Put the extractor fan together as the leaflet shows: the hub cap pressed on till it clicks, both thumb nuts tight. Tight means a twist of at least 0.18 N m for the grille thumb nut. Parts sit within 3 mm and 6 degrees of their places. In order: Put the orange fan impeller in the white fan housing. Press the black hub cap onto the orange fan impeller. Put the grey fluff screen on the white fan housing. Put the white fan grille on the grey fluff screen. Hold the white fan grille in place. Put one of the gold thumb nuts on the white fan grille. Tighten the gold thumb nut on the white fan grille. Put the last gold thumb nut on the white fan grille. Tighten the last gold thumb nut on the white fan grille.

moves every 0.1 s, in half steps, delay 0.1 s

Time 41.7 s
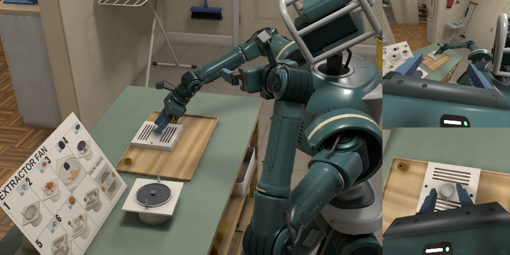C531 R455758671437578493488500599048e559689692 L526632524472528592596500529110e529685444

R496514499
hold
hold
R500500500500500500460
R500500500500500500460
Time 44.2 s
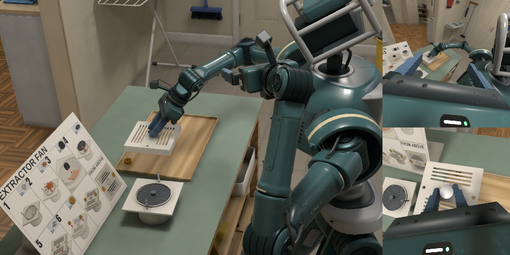C531 R456732620437577490483499599033e541694684 L526632524472528592596500529110e529684444

R505500405500496500500e439520448
R505498409e443520446
R504500431
R502498457
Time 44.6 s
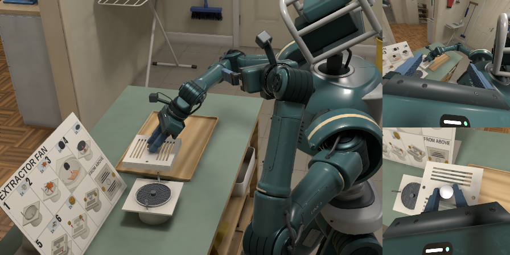C531 R457732600438578489482499598033e527700673 L526632524472528592596500529110e529685444

R503500480
R502500491
R500500497500498500500
hold
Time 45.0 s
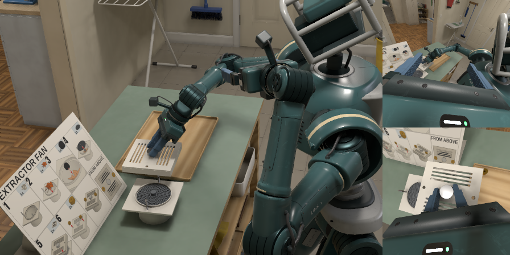C531 R457732596438578489482500598033e523701669 L526632524472528592596500529110e529685444

hold
hold
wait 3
R501500481
R503500462
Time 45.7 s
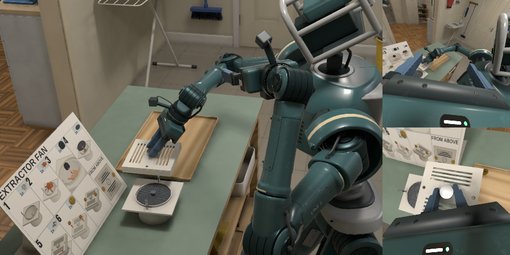C531 R457732596438578488481499598033e523701669 L526632524472528592596500529110e529685444

R502498437500502500500
R503498415
R503498405
R505502409
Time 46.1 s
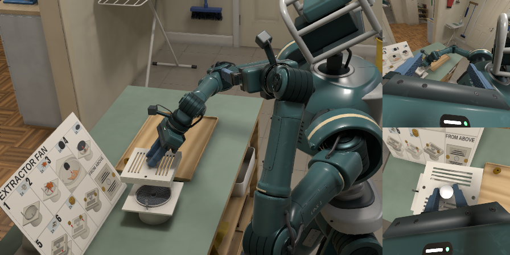C531 R457732580438578489482500598033e516704659 L526632524472528592596500529110e529685444

R504518434
R502534464499502502500
R501538486e502512491
R501532496
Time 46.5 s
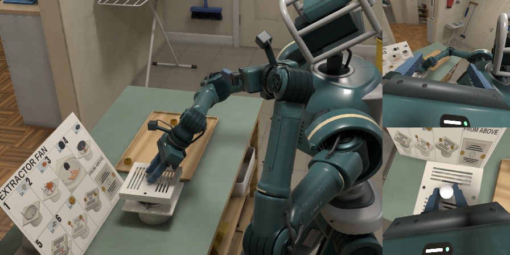C531 R458737568438577489483500599033e511707646 L526632524472528592596500529110e529684444

R502526501
R502524501
R500524500
R500522500
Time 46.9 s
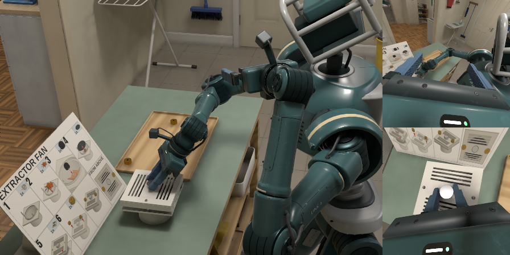C531 R458743568438577489483500599033e512709646 L526632524472528592596500529110e529685444

R501512498
R502504501
hold
hold
R500504500501500498513 L485512504498496499460
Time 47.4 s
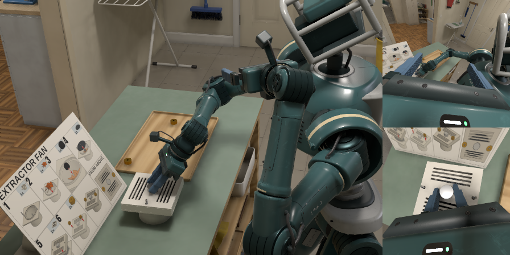C531 R458745568437577489483500599033e512711646 L526632524472528592596500529110e529685444

R502500501 L467526508498492499460
R506484502 L446544513496486499460
R508466509501494498492 L428558517494480498460
R503460527503474492500 L419566520494478498460
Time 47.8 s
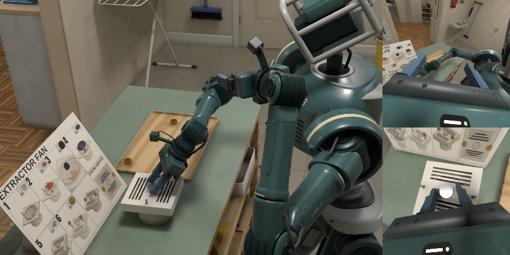C531 R458744568438578489483500599046e512710646 L519637526467529590594500534090e530688444

R493464550506452485500 L415570522495476496460
R480480567511436478500 L417572526495476496460e502532511
R473500574512428477500 L421570526492476497460e492532514
R467508575514426478500e512456541 L430566528495478496460e490524517
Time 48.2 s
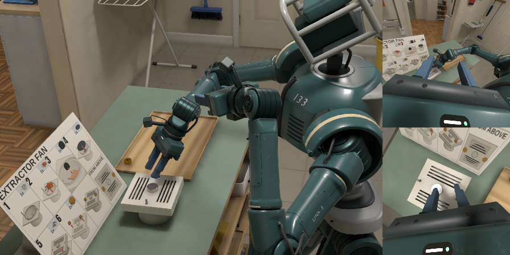C531 R457737578452584476453498588038e515701658 L501652531453534581587500550054e531696445

R466506580517424480500 L433566530495478496460
R465506581519424484500 L438564534495478496463
R465508586522420487500 L441568536495476496500
R464512590524416491500 L445574541496474495500
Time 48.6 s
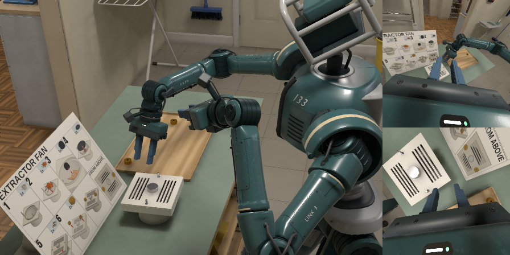C531 R450739595480593468414499551038e516694663 L487667537442539571577500563018e528701449

R460518595526412495500 L454580546495472494500
R456526601530406500500 L464588553495470494500
R454534600529404504500 L477590555496468492500
R457546592526408509500 L491592556496468492500
